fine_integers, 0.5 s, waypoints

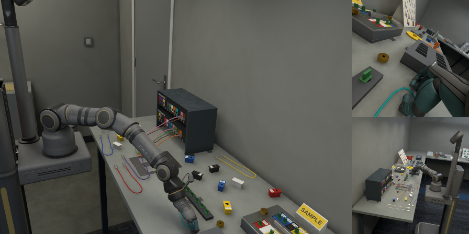R 424 -555 -2, 26 -2 -97, -8 -100 0, 11, tips 14 23 90, 15 56 92, 6 37 62. Base. Camera -6 -1192 706, 44 82 -36, 89 -45 5
42378,-55546,-240,30983,-1254,4089,1143,1445,2266,9040,1467,5637,9157,553,3700,6196,0,0,0

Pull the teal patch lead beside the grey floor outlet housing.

42376,-55550,-374,30992,-1254,4077,216,1463,2734,9030,1592,4658,9161,554,3677,6155,-3,-5,0
